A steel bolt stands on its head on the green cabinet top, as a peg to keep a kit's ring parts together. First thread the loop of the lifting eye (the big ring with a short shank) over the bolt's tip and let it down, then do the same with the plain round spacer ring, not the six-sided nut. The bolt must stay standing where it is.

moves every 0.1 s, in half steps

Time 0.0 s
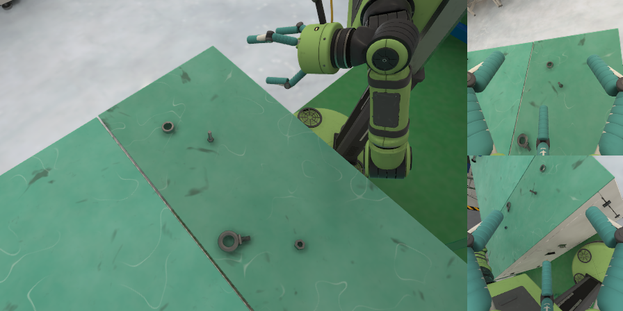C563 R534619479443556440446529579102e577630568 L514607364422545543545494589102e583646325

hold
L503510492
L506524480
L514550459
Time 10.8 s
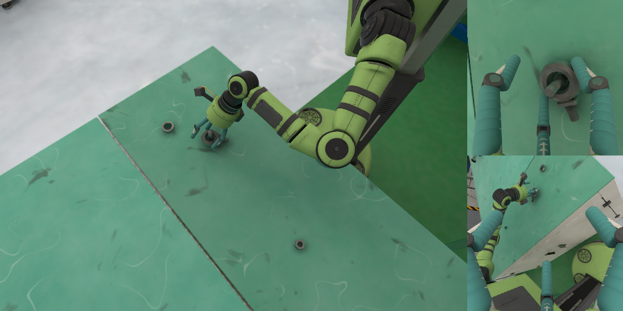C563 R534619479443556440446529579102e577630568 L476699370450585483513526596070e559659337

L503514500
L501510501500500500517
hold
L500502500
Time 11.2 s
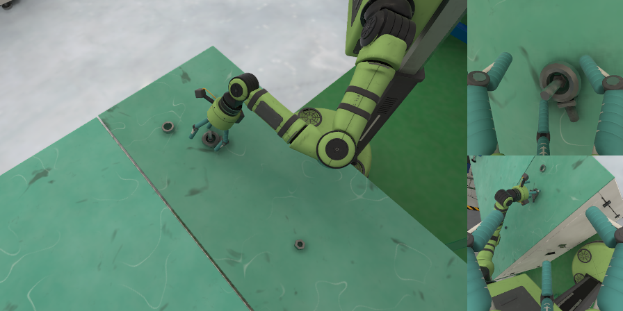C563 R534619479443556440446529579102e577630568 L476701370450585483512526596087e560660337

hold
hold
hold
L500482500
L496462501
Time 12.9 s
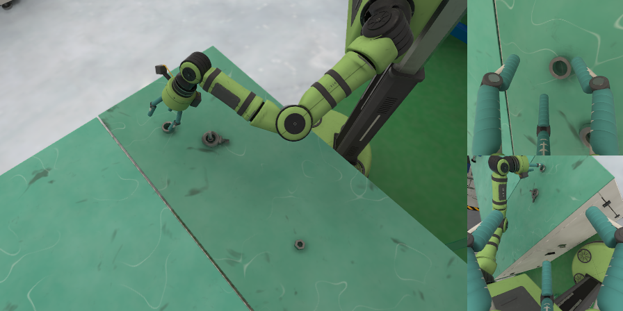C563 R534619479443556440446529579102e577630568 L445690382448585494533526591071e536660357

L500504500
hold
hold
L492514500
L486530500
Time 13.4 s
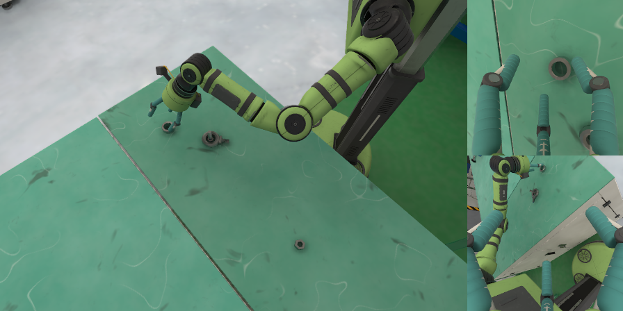C563 R534619479443556440446529579102e577630568 L444691382448585494533526591071e536660357

L486544500
L492546500
L497540500
L500530500
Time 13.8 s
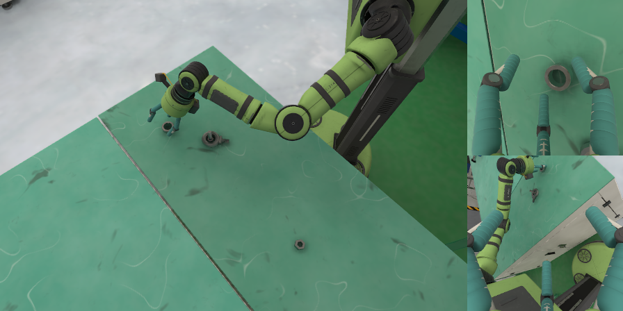C563 R534619479443556440446529579102e577630568 L442699382448585494533526591071e536662359

hold
L500508500
L500502500
L500500500500500500472
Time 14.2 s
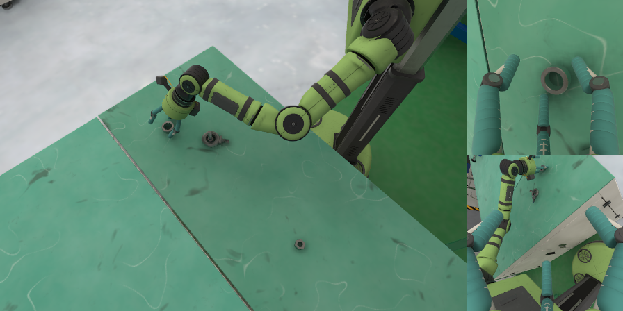C563 R534619479443556440446529579102e577630568 L443701382448585494533526591071e536663359

hold
hold
hold
hold
hold
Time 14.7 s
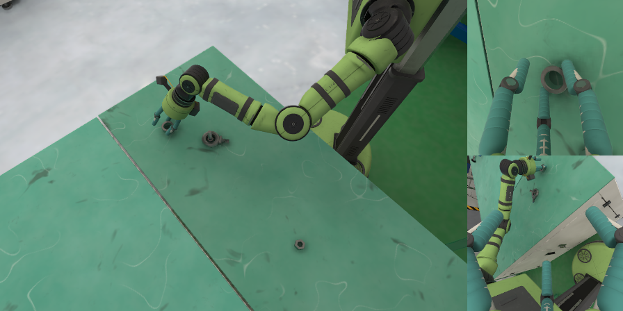C563 R534619479443556440446529579102e577630568 L443701382448585494533526591046e536663359

L501484499500500500495
L506464497500498500500
L519432494500496500500e500486486
L539414488500492500500
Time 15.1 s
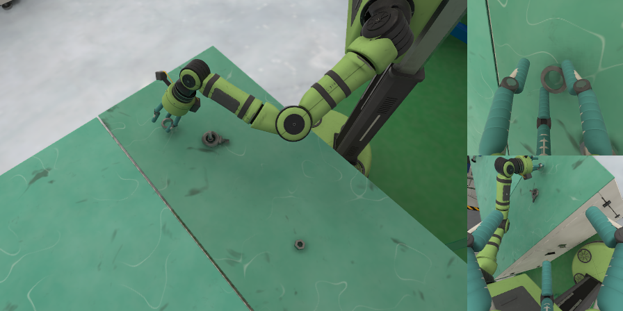C563 R534619479443556440446529579102e577630568 L444693381448585494532527591046e536661358

L567416478501490499500
L593434470501490499500
L610460465501490499500
L617482464499490499500
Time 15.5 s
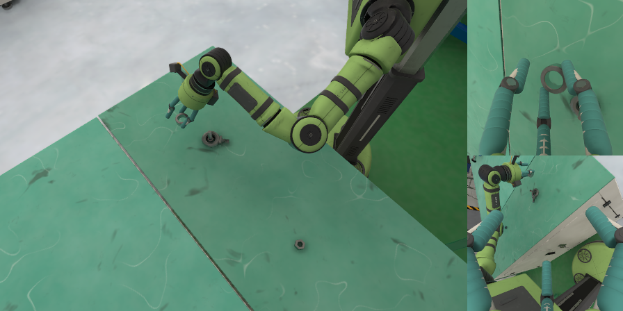C563 R534619479443556440446529579102e577630568 L460682376448585491526526593046e543658347

L610502465500490497500
L596514470500490497500
L570522478
L546522487
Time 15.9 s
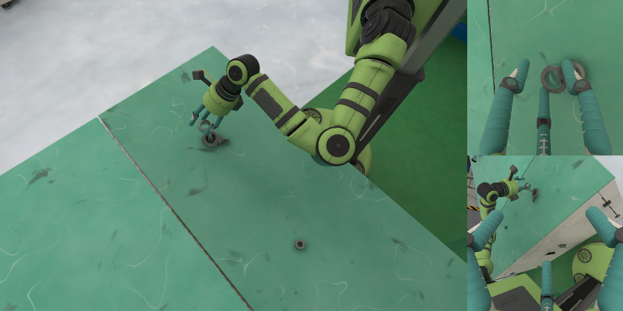C563 R534619479443556440446529579102e577630568 L476684371449585488522526594046e556654336

L524516494500498500500
hold
hold
hold
L499510499
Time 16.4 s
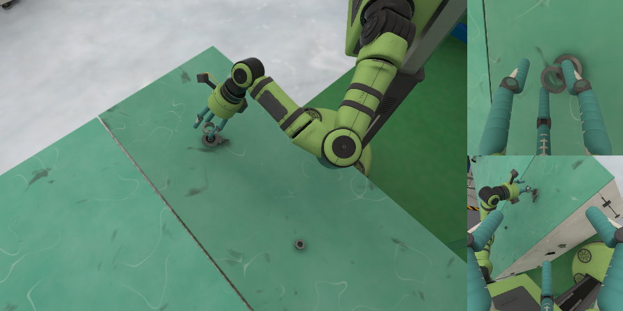C563 R534619479443556440446529579102e577630568 L478686371449585488521526594046e559652333

L499520499
L500534500
L500538500e508520506
L500540500
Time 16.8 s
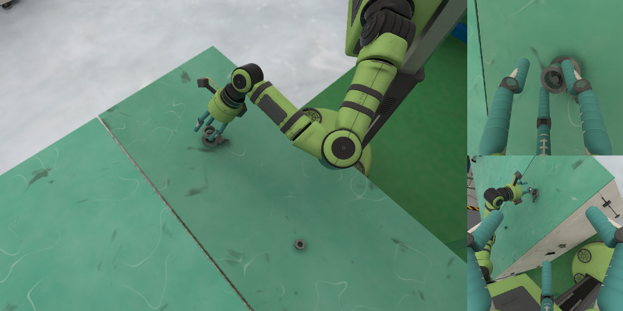C563 R534619479443556440446529579102e577630568 L478691371449585488521526594046e560654334

L500534500
L501528499
L500520500
L500514500
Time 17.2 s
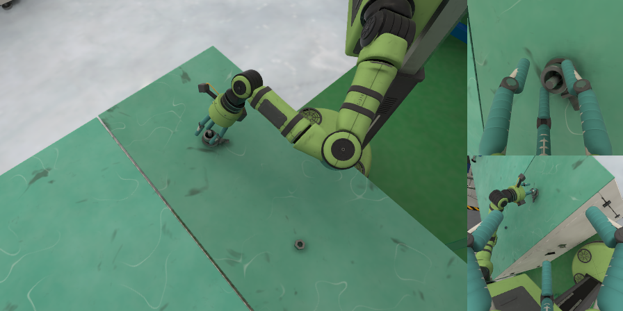C563 R534619479443556440446529579102e577630568 L478696370449585488521526594046e561656334

L501508501500500500536
L500504500
hold
hold
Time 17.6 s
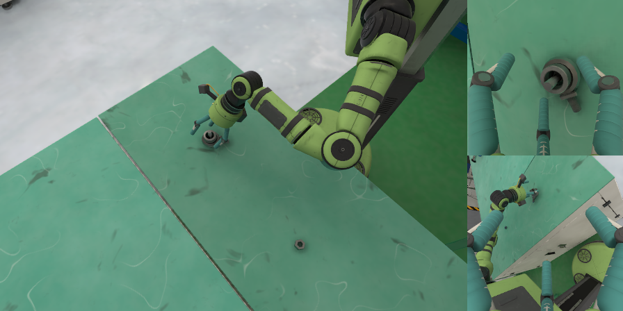C563 R534619479443556440446529579102e577630568 L478697370449585488521526594082e561657335

hold
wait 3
L500484500
L501464501
L501432501
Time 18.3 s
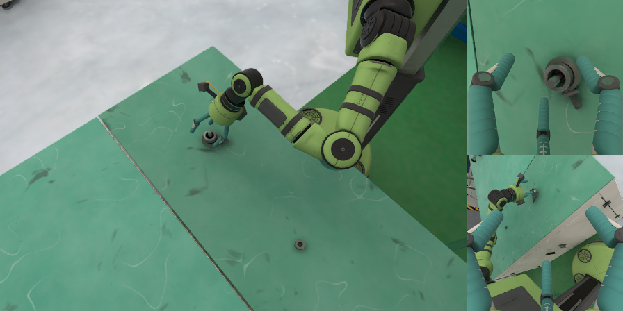C563 R534619479443556440446529579102e577630568 L478693371449585488521526594082e561656334

L507408502
L514390503
L525386506
L536400510
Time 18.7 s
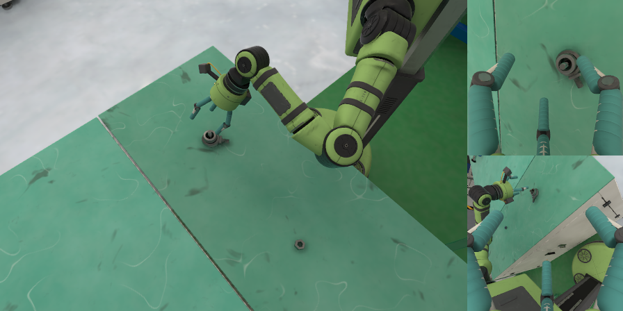C563 R534619479443556440446529579102e577630568 L480675371448585488521526594082e558650333

L542416510
L538444508
L530464505
L517484503
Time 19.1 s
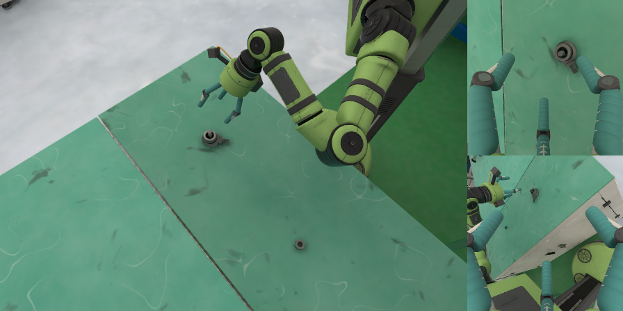C563 R534619479443556440446529579102e577630568 L487665373448585488521526594082e558645332

hold
hold
hold
hold
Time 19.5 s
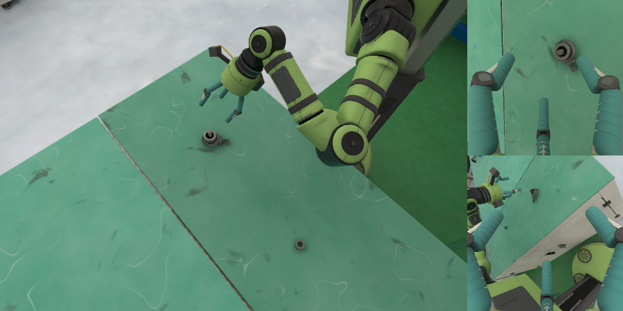C563 R534619479443556440446529579102e577630568 L487664373449585488521526594082e558644331

hold
hold
hold
hold
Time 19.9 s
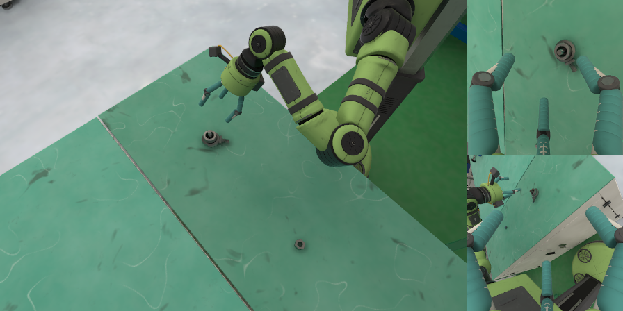C563 R534619479443556440446529579102e577630568 L487664373449585488521526594082e558644331

done
